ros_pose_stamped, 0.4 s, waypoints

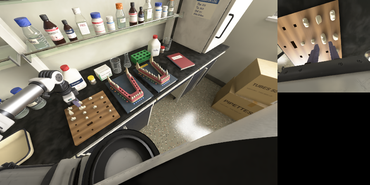R 668 241 96, 0 0 -100, 95 30 0, 30. Base. Camera 240 -25 611, 57 -21 -79, -34 -94 0
pose: {position: {x: 0.6683, y: 0.2414, z: 0.0959}, orientation: {x: -0.592, y: -0.806, z: 0.002, w: 0.000}}
gripper: {position: 0.0302}
base: {forward: 0.0000, left: 0.0000, turn_left: 0.000}

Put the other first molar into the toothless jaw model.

pose: {position: {x: 0.6681, y: 0.2420, z: 0.0373}, orientation: {x: -0.592, y: -0.806, z: 0.001, w: 0.000}}
base: {forward: -0.0001, left: 0.0001, turn_left: 0.000}
